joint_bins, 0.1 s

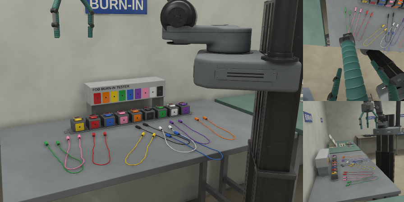R joints -9 9 21 84 -25 89 -24, 588 30 469, 1 3 -100, -5 -100 -3, 128. Torso joints 938. Base. Camera 113 973 526, 19 -95 -26, -98 -20 0

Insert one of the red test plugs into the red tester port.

119 141 132 133 138 114 137 255 128 128 128 128
